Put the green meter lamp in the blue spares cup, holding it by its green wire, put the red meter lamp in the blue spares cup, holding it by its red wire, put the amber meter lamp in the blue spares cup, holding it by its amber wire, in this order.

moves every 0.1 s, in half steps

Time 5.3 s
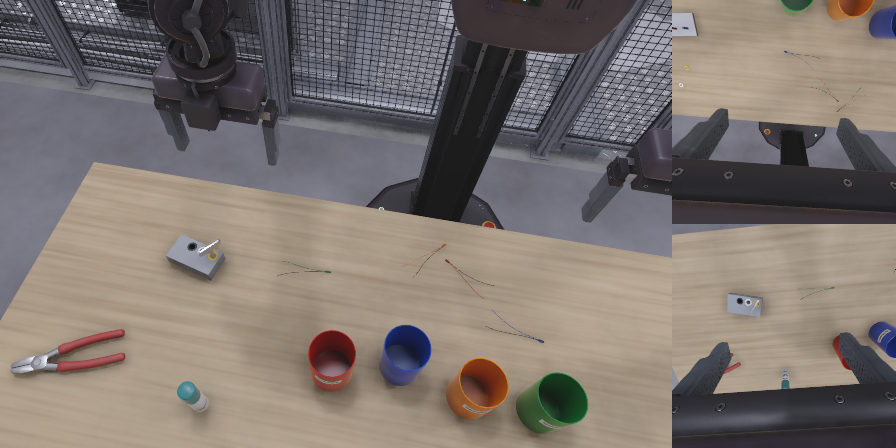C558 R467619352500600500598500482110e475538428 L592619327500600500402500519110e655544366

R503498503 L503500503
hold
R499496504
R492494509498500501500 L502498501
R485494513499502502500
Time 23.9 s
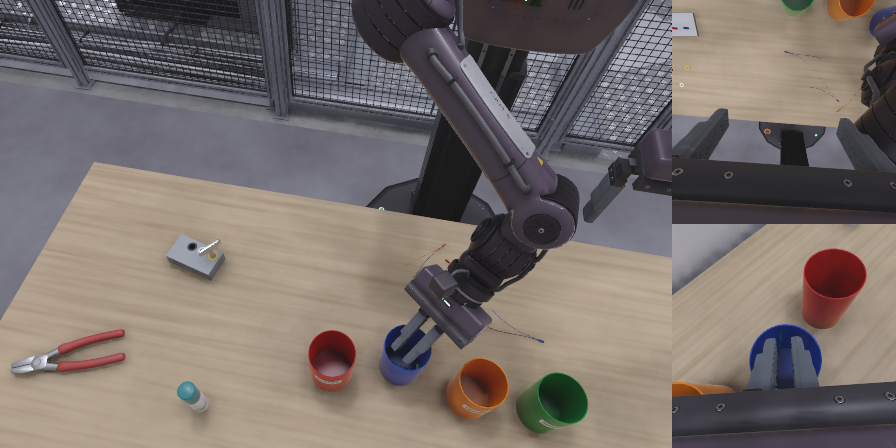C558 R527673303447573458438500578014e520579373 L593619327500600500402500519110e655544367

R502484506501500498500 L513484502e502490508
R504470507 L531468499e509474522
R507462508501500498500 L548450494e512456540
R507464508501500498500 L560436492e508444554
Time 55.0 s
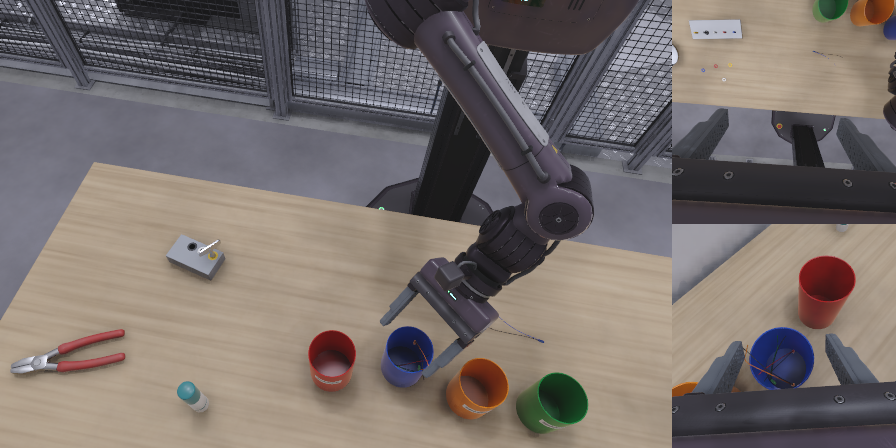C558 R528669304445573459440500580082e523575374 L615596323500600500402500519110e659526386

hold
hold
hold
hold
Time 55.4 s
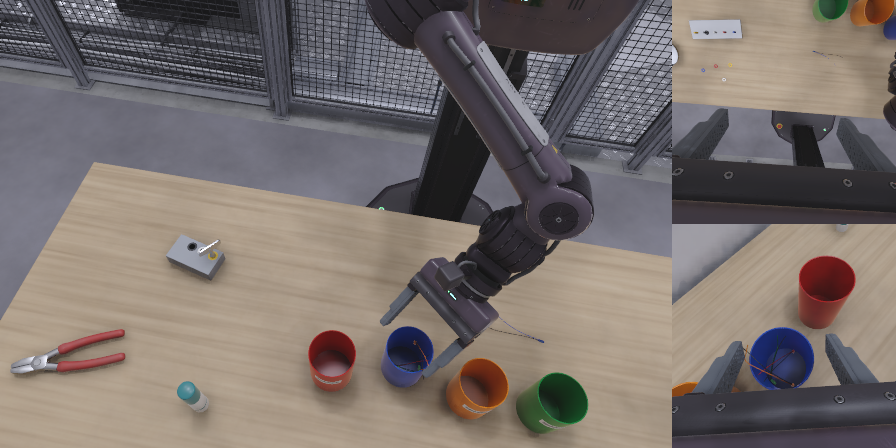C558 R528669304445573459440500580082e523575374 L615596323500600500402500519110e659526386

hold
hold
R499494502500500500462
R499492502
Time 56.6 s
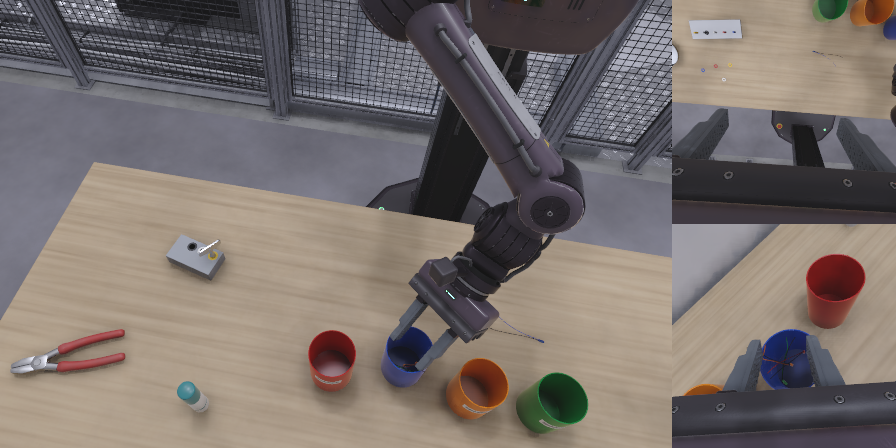C558 R529668302450573453441511580044e520573374 L615596323500600500402500519110e659526386

R499510504491500492500
R497510505494500495500e485514500
Re487524498
R499502502498500499500
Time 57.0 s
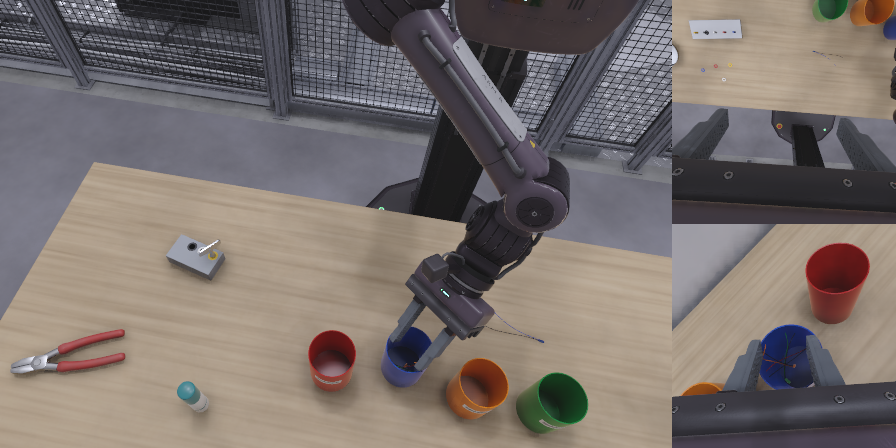C558 R529670303452572450441516579044e516575375 L615596323500600500402500519110e659526386

hold
R501500502500500500500
hold
hold
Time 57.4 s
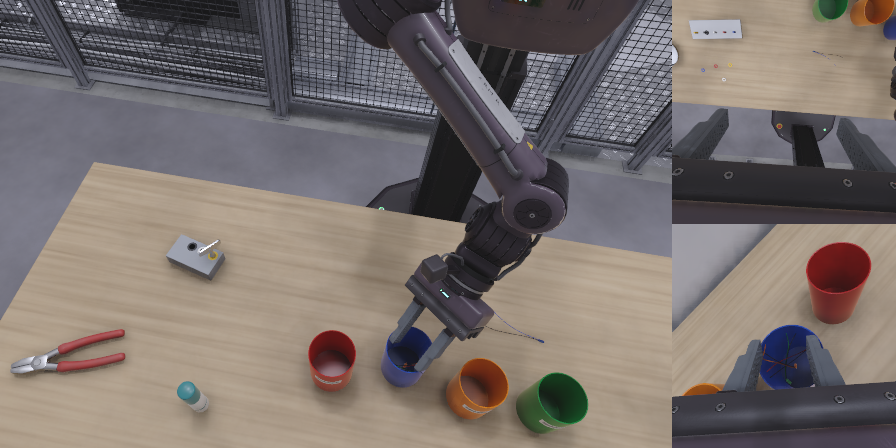C558 R529671302453572450441517579044e516575375 L615596323500600500402500519110e659526386

hold
hold
hold
hold
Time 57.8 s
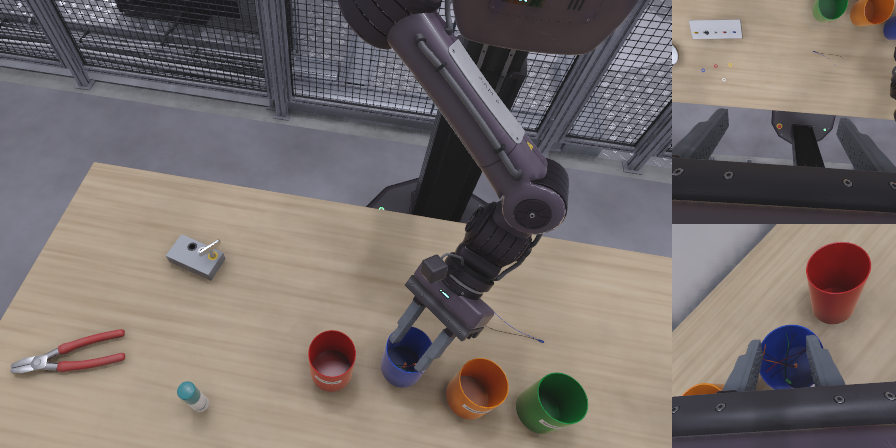C558 R529671302453572450441517579044e516575375 L615596323500600500402500519110e659526386

hold
hold
hold
hold
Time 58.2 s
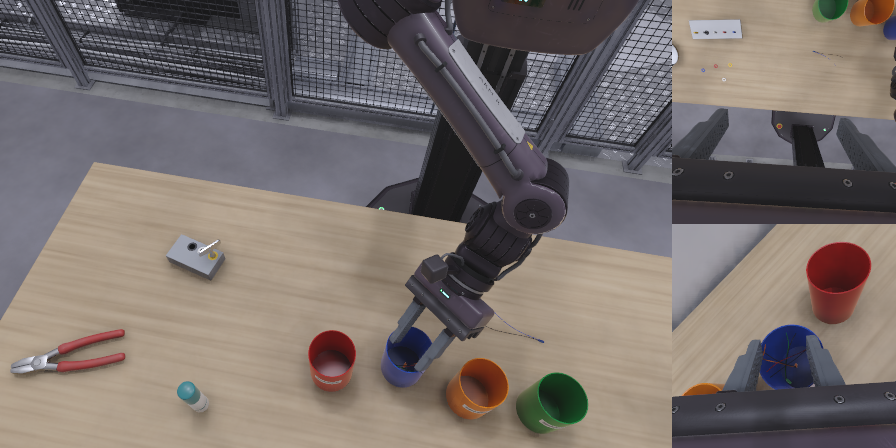C558 R529671302453572450441517579044e516575375 L615596323500600500402500519110e659526386

hold
R499498504500500500518
hold
R499498502
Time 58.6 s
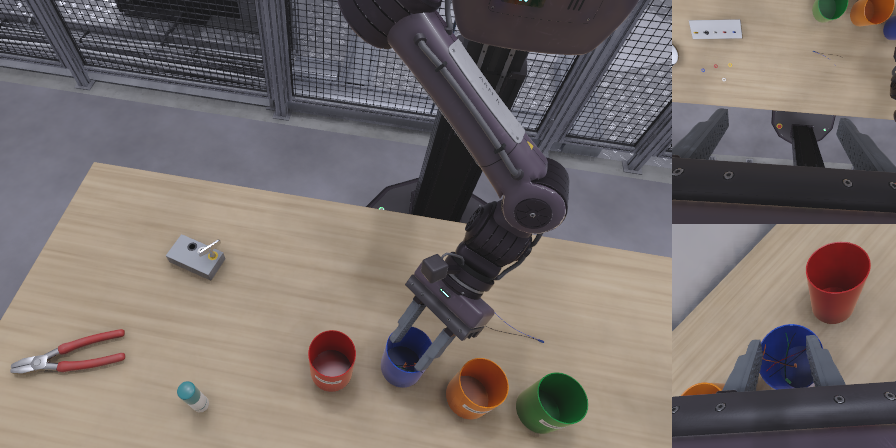C558 R529671302453572450441517579044e516575375 L615596323500600500402500519110e659526386

hold
hold
hold
hold
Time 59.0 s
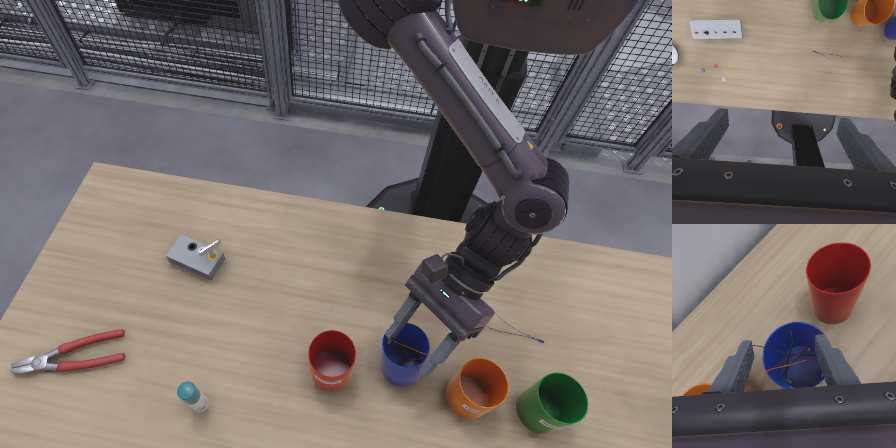C558 R529671302452572450441517579062e516575375 L615596323500600500402500519110e659526386

hold
hold
hold
hold
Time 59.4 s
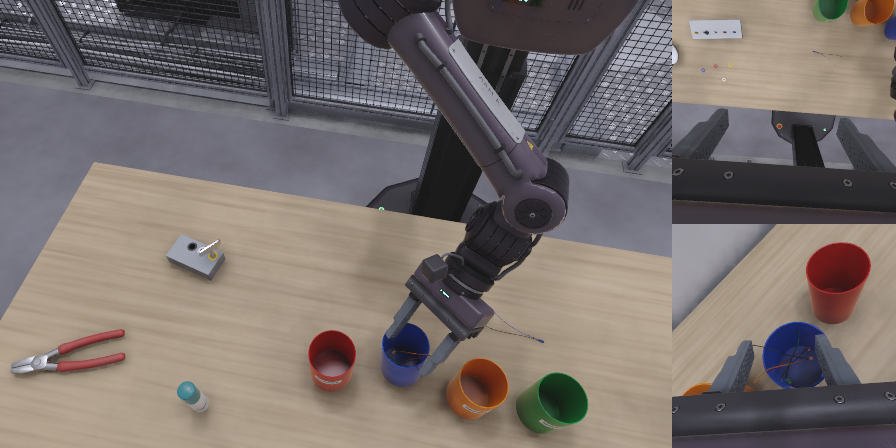C558 R529671302452572450441517579062e516575375 L615596323500600500402500519110e659526386

hold
hold
hold
hold
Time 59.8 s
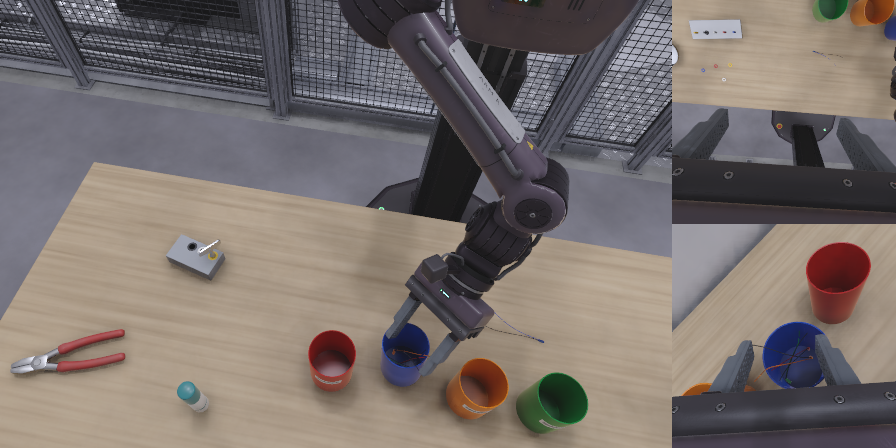C558 R529671302452572450441517579062e516575375 L615596323500600500402500519110e659526386

hold
hold
hold
hold
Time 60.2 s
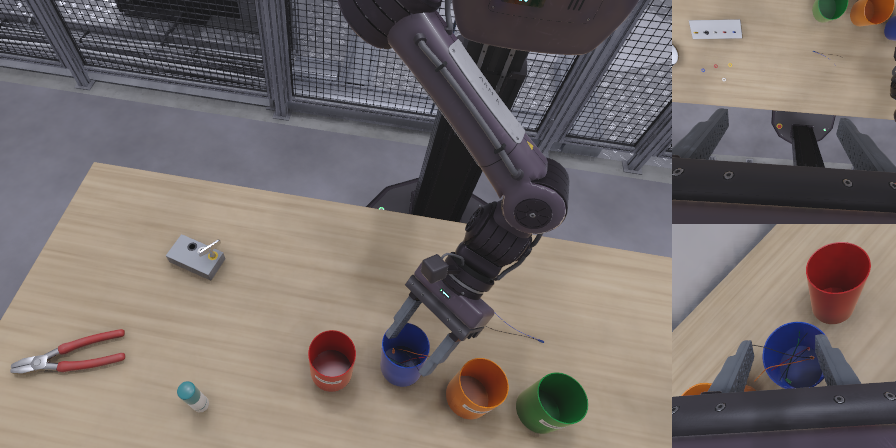C558 R529671302452572450441517579062e516575375 L615596323500600500402500519110e659526386

hold
hold
hold
hold
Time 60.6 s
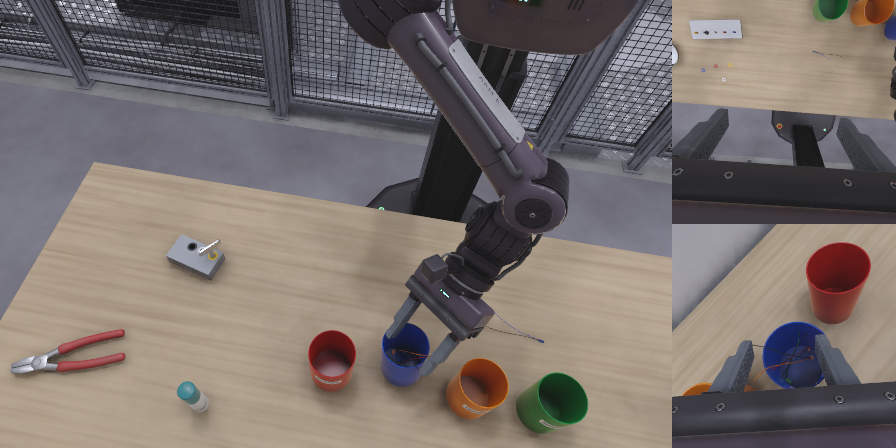C558 R529671302452572450441517579062e516575375 L615596323500600500402500519110e659526386

hold
hold
hold
hold
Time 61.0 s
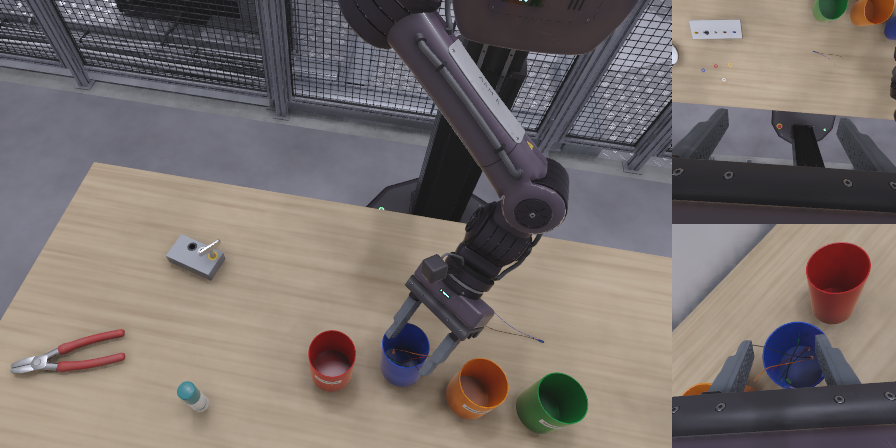C558 R529671302452572450441517579062e516575375 L615596323500600500402500519110e659526386

hold
hold
hold
hold
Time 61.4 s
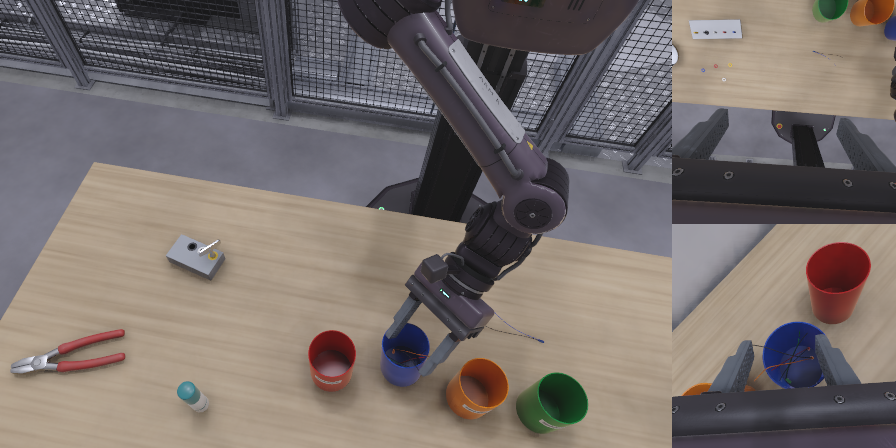C558 R529671302452572450441517579062e516575375 L615596323500600500402500519110e659526386

hold
hold
R501498502
R502498499
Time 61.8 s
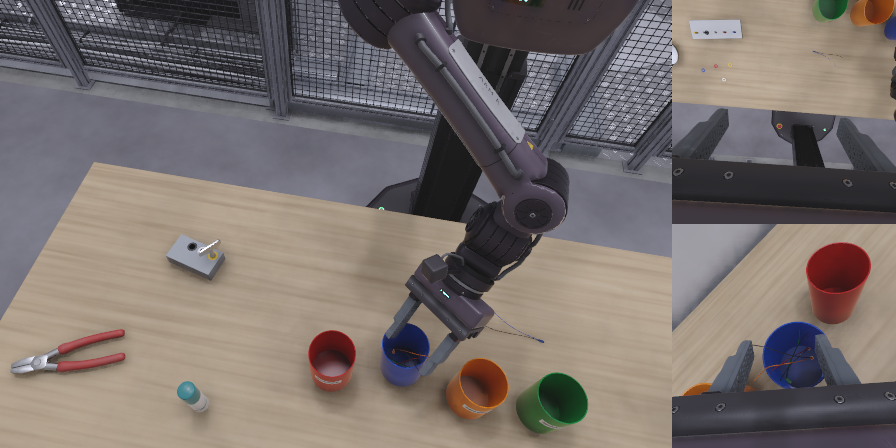C558 R529671302452572450441517579062e516575375 L615596323500600500402500519110e659526386

R503498497
R503496497
R501496498
R501494498
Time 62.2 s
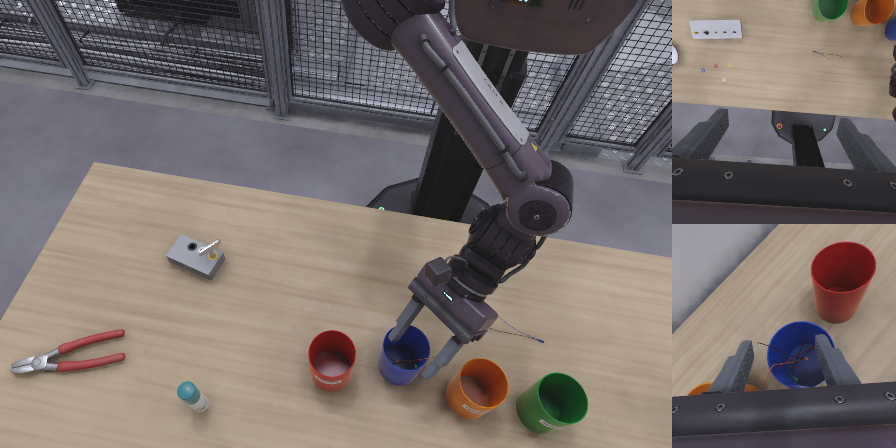C558 R529670301452572450442517579062e517576374 L615596323500600500402500519110e659526386

R502490499
R500482500
R499478502
R499476502
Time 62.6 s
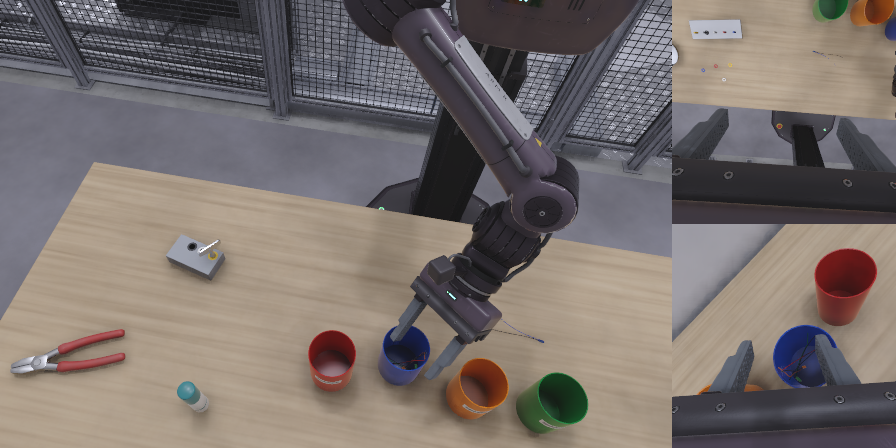C558 R530667300453572450441517579062e517574375 L615596323500600500402500519110e659526386

R503480503507498496500
R505484503515494493500
R507486504522490491500
R510488505528486488500
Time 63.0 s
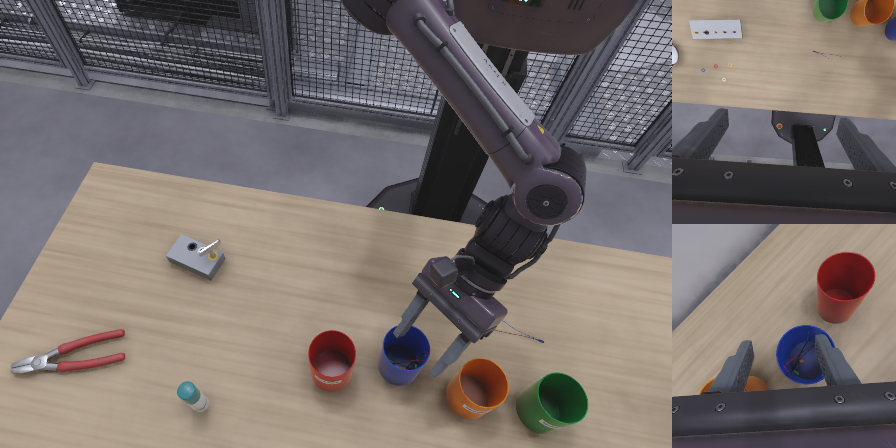C558 R531664301458579456439511578062e514571376 L615596323500600500402500519110e659526386

R511492503531484484500
R511496503530484483500
R512498505528484483500
R510500505528482483500
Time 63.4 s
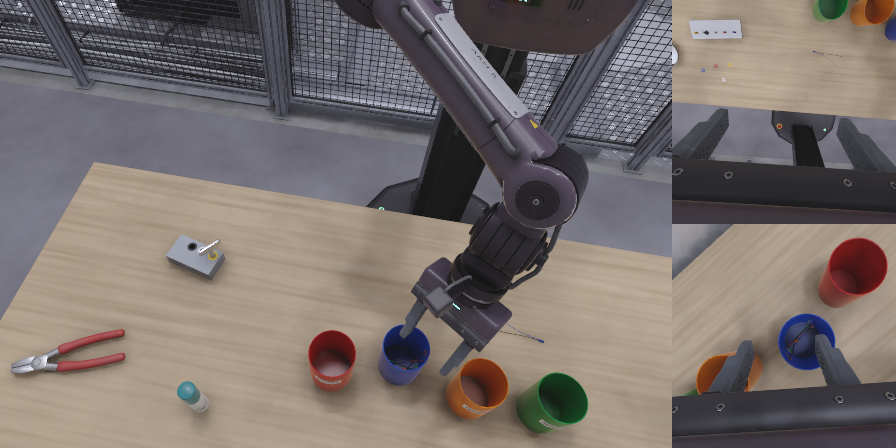C558 R534663301473592471430502571062e512570376 L615596323500600500402500519110e659526386

R512502507528482481500
R512502505527482479500
R512504505527482479500
R510506505525484480500
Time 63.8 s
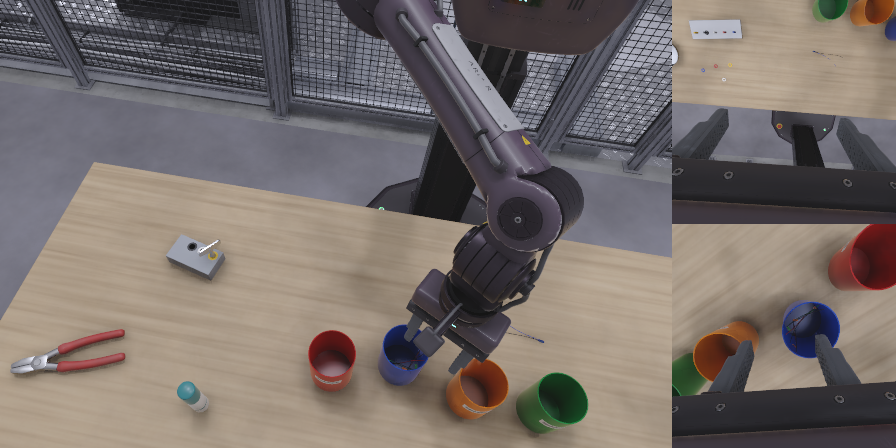C558 R537664301490599489420498561062e516573375 L615596323500600500402500519110e659526386

R510504505520486484500
R508502506513490488500
R504500505507494494500
hold
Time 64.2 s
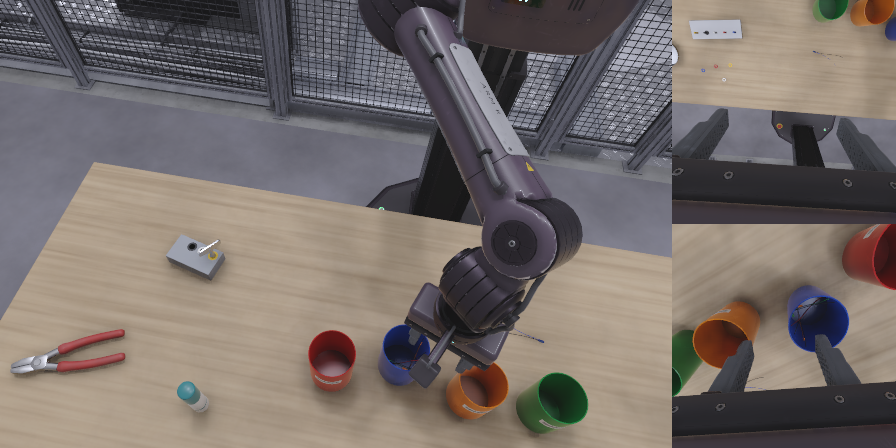C558 R538665301500600500416500554062e522577373 L615596323500600500402500519110e659526386

hold
hold
hold
hold
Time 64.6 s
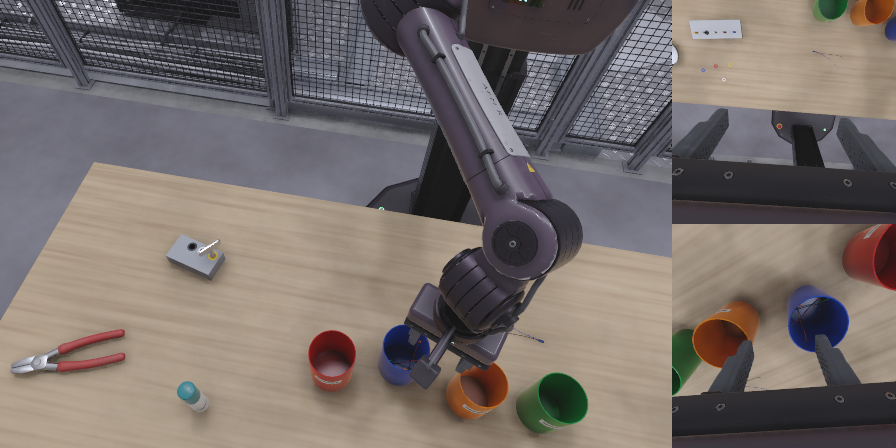C558 R538665301500600500416500554062e522577373 L615596323500600500402500519110e659526386

R498500507
R498500509
hold
hold
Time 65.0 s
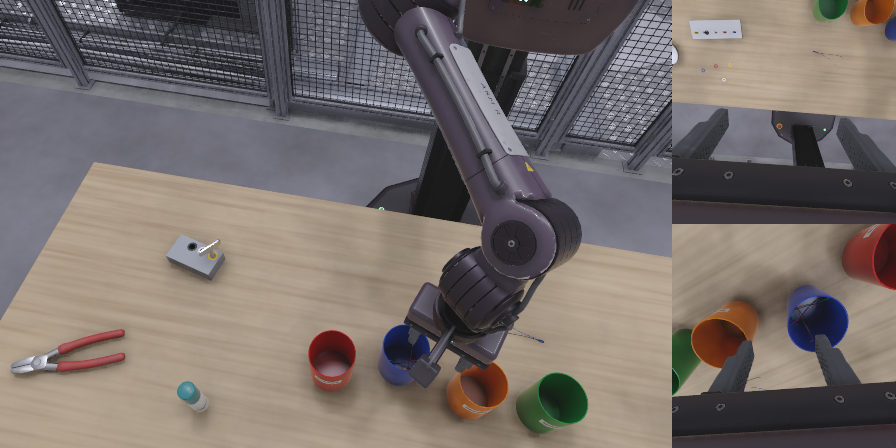C558 R538665302500600500416500554062e522577374 L615596323500600500402500519110e659526386

hold
hold
hold
R498494515500500500540
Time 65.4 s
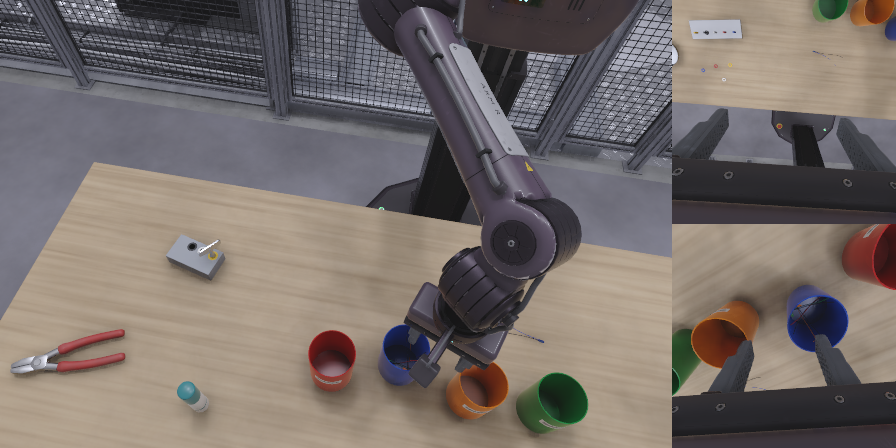C558 R538665302500600500416500554062e522577374 L615596323500600500402500519110e659526386

R496488528500500500540
R494478548500502500540
R495470566499500498540
R495466581499500498540e424462531
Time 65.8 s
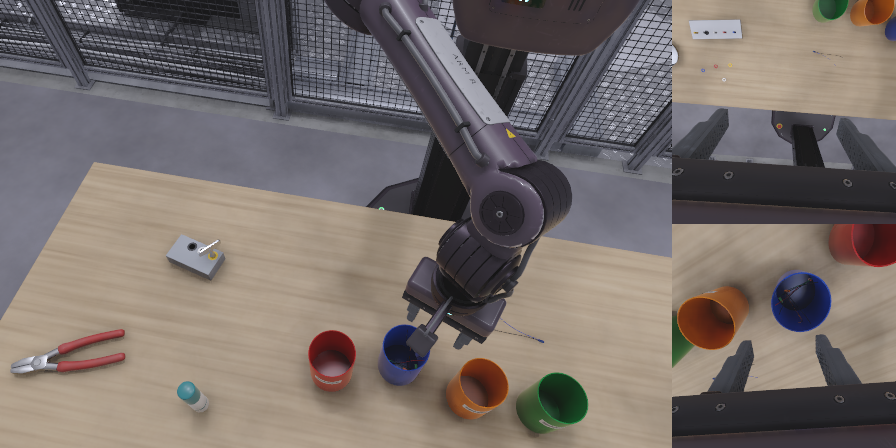C558 R538661311500600500416500554069e508571377 L615596323500600500402500519110e659526386

R493464588500500500540e434456537
R496466583500500500527e448458536
R497474572e461470530
R497482553e475484520
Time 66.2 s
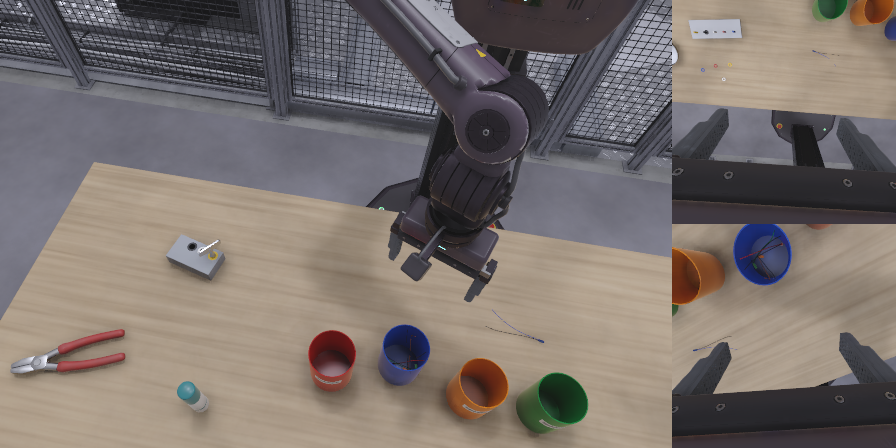C558 R537654328500600499416501554110e494562386 L615596323500600500402500519110e659526386

R499488532e488496508
R500494515
hold
hold
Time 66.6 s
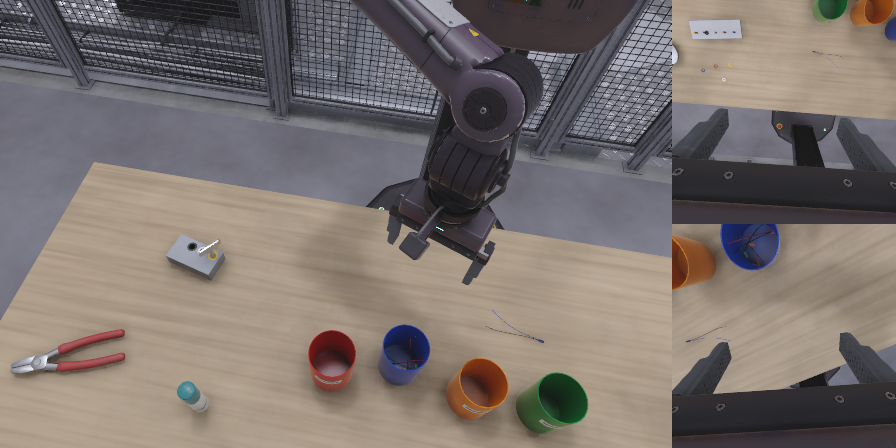C558 R537652332500600500416500554110e492561388 L615596323500600500402500519110e659526386

hold
hold
hold
hold
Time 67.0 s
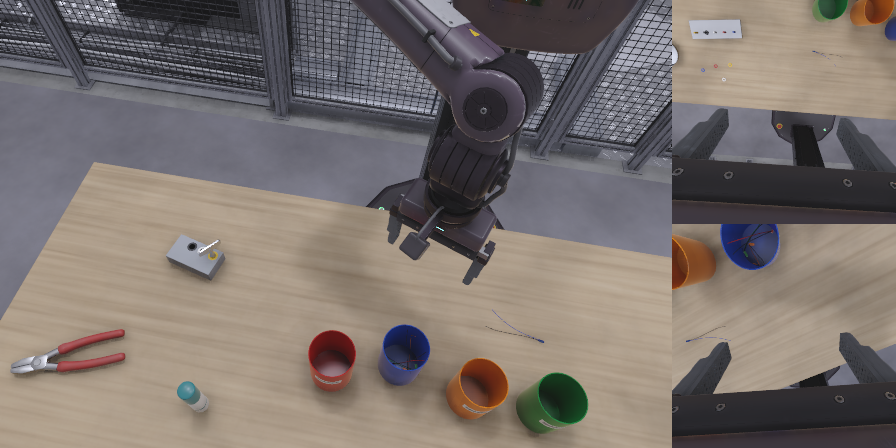C558 R537652332500600500416500554110e492561388 L615596323500600500402500519110e659526386

R500498500
hold
hold
hold
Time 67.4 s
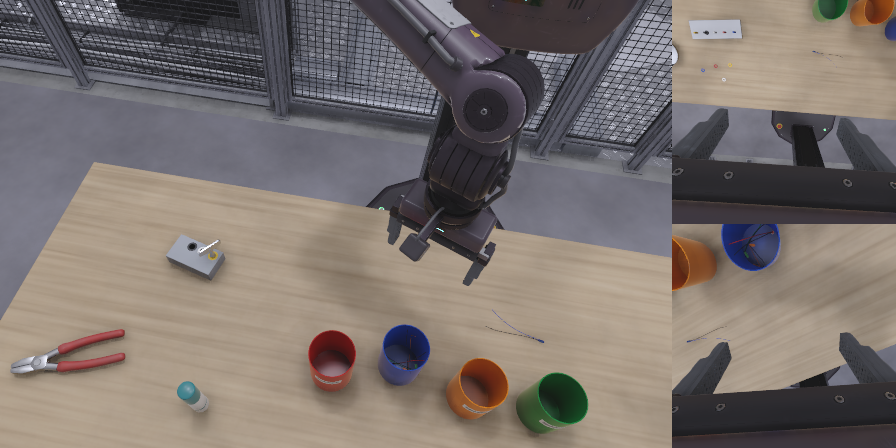C558 R537652332500600500416500554110e492561388 L615596323500600500402500519110e659526386

hold
hold
hold
hold
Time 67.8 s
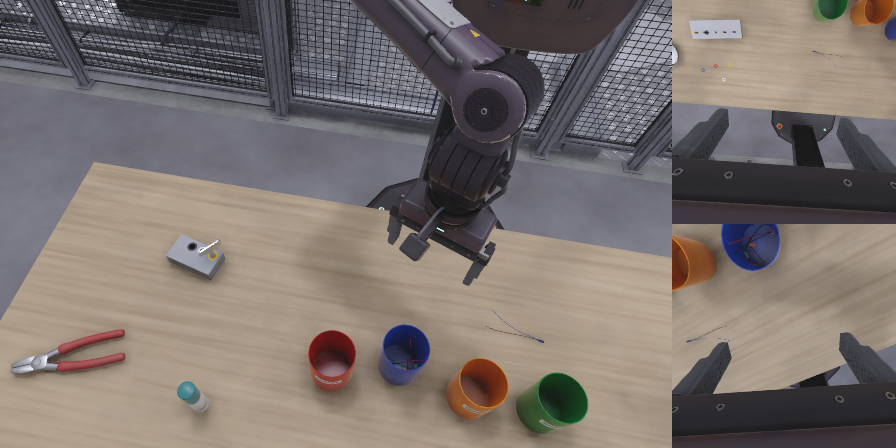C558 R537652332500600500416500554110e492561388 L615596323500600500402500519110e659526386

hold
hold
hold
hold
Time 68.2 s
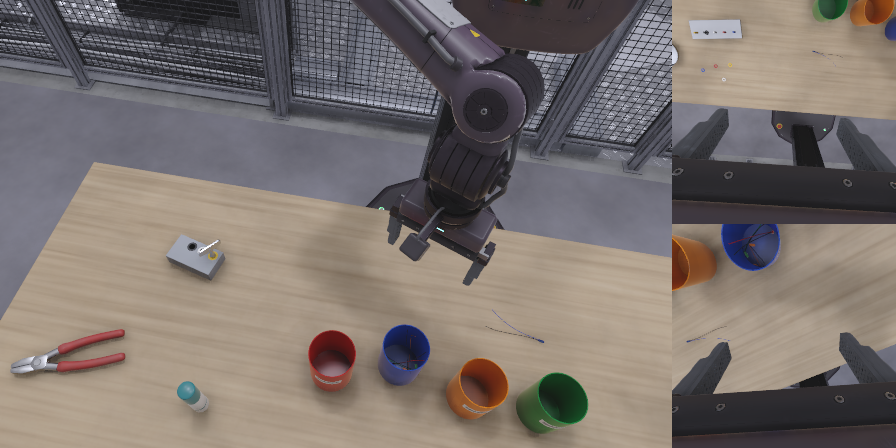C558 R537652332500600500416500554110e492561388 L615596323500600500402500519110e659526386

done
